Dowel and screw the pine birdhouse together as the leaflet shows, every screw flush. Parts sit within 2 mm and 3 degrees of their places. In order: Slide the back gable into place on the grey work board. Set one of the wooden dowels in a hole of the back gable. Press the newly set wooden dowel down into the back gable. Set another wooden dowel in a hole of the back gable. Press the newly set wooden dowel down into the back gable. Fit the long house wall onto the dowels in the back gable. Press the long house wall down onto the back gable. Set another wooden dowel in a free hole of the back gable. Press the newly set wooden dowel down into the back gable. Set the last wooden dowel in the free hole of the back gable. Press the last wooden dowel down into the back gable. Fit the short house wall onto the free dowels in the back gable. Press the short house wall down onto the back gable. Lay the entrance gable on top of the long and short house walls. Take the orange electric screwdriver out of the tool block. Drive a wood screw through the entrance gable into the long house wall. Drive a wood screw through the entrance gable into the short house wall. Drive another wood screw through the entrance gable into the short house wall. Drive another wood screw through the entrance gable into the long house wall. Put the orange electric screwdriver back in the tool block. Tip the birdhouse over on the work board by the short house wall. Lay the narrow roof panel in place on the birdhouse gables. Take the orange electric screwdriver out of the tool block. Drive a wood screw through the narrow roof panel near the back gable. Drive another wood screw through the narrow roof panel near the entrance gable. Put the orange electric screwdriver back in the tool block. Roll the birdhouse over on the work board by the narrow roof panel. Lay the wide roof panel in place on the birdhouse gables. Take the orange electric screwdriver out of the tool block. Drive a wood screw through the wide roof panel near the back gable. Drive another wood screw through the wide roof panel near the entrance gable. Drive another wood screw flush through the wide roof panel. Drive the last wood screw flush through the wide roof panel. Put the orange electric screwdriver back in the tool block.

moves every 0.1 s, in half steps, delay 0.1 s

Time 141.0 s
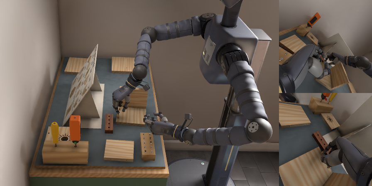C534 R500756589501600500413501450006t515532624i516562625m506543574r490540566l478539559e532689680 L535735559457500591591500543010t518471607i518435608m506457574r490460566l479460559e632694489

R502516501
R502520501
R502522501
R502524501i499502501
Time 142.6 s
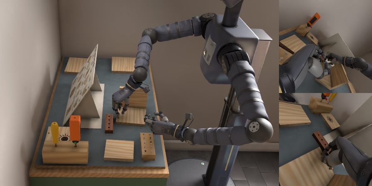C534 R499759589498600498413498450004t515532624i516559624m506544574r490540566l478539559e533691680 L536735559458500591591500542010t518471607i518435608m506457574r490460566l479460559e632694489

Ri498512503
Ri498513503
Ri498514503
hold
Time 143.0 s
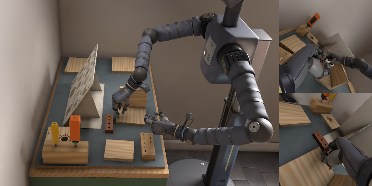C534 R499759589498600498414497450004t515532624i516559625m506544574r490540566l478539559e533691680 L536735559457500591591500543010t518471607i518435608m506457574r490460566l479460559e632694489

R503532507i498515503
R501514506
R502490504i498515503
R502460504e493470507
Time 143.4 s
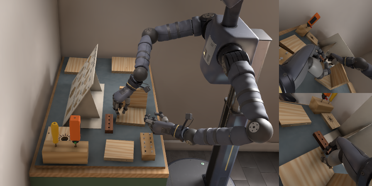C534 R500758589500600499413499450008t515532624i515566627m506544574r490540566l478539559e532691680 L536735559457500591591500543010t518471607i518435608m506457574r490460566l479460559e632694489

R510428500i500496499e489454509
R524416500i501490498e490454510
R533414499i501490498e491454509
R530418499e493456507 L500500500
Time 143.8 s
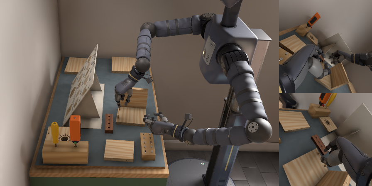C534 R503743590500600500413500450008t515532624i515566626m506544574r490540566l478539559e531683682 L536735559458500591591500542010t518471607i518435608m506457574r490460566l479460559e632694489

R526430499e495464504
R520446500i500499499e496468502
R514464501
R507484500i500499500
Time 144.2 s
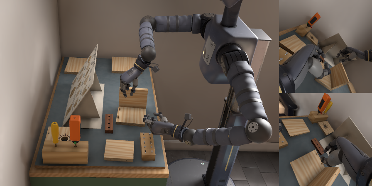C534 R509729589500600500413500450006t515532624i515563625m506544574r490540566l478539559e529675683 L535735559457500591591500543010t518471607i518435608m506457574r490460566l479460559e632694489

hold
hold
hold
hold
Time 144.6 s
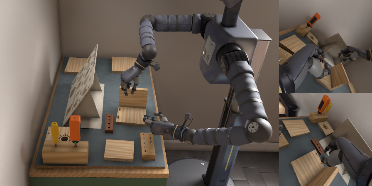C534 R509728589501600500413501450006t515532624i515562626m506544574r490540566l478539559e529673683 L535735559458500591591500542010t518471607i518435608m506457574r490460566l479460559e632694489

hold
Lt499504503i499495503m500499503r500500501
Lt500519513i498476508m499492518r499501509l500500503
Lt499542514i500454506m497462539r497483537l500498523
Lt497556500i503445497m497431535r496442547l495470544
Lt497548487i505459491m496421514r497419532l490430533
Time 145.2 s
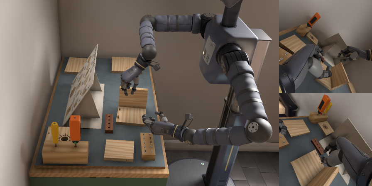C534 R509728589501600500413501450006t515532624i515562626m506544574r490540566l478539559e529673683 L535735559457500591591500543042t518488619i516412616m505449594r490461578l479461565e632694489

Lt496528485i504478491m501445496r499424503l488420505
Lt499510491i502493496m501475492r501458489l495444484
Lt500503497m502493497r501483491l500476482
Ll502492491
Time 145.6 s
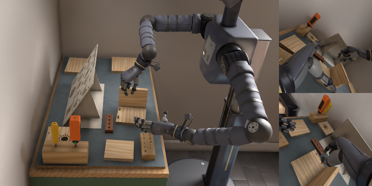C534 R509728589501600500413501450006t515532624i515562626m506544574r490540566l478539559e529673683 L535735559457500591591500543096t514535608i521371607m503372609r487375607l468384592e632694489

L500486500l501495495
L500468500r500499500
L500448500l500499500
L500432500
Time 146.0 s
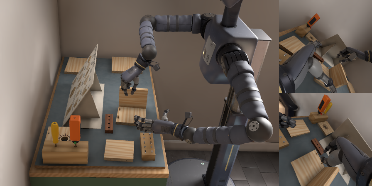C534 R509728589501600500413501450006t515532624i515562626m506544574r490540566l478539559e529673683 L535732559457500591591500543096t515536607i521371607m504370608r487370604l469375583e632691488

L502428501
L500430503
L499440502
L499454502
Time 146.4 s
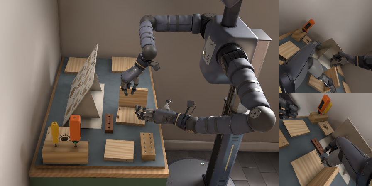C534 R509728589501600500413501450006t515532624i515562626m506544574r490540566l478539559e529673683 L536717559457501590590500543096t515537607i521371607m504370608r487369604l470376585e627675484

L500474500
hold
hold
hold
